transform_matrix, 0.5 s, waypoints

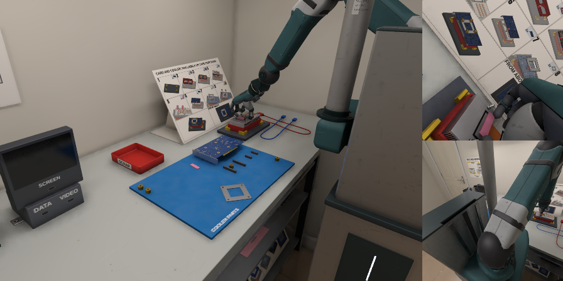R 192 588 60, 18 1 -98, -1 100 0, 18, tips 17 24 106, 17 70 107, 6 44 68. Base. Camera -766 25 478, 72 54 -43, 61 -79 2
matrix: -0.983 -0.009 0.184 0.192 -0.008 1.000 0.006 0.588 -0.184 0.005 -0.983 0.060; gripper: 0.018; thumb: 0.017 0.024 0.106; index: 0.017 0.070 0.107; middle: 0.006 0.044 0.068
base: 0.000 0.000 0.000

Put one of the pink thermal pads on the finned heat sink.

matrix: -0.983 -0.010 0.184 0.191 -0.008 1.000 0.008 0.588 -0.184 0.006 -0.983 0.055; gripper: 0.014; thumb: 0.017 0.026 0.106; index: 0.017 0.067 0.107
